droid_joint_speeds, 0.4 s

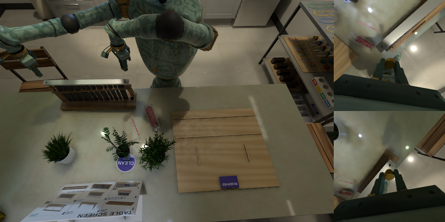R joints 87 35 -45 46 111 -141 -120, 608 -420 324, 2 1 -100, -7 -100 -1, 26. L joints 135 -5 -110 104 144 -75 95, 332 -71 330, 5 2 -100, -34 -94 -3, 26. Torso joints 344. Base. Camera 754 454 1013, -41 -24 -88, -54 84 2

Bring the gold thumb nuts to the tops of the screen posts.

[-0.08, -0.17, 0.27, -0.27, -0.40, 0.08, -0.24, 1.00, -0.21, 0.02, 0.01, -0.07, -0.10, -0.08, 0.02, 1.00, 0.098, 0.000, 0.000, 0.000]
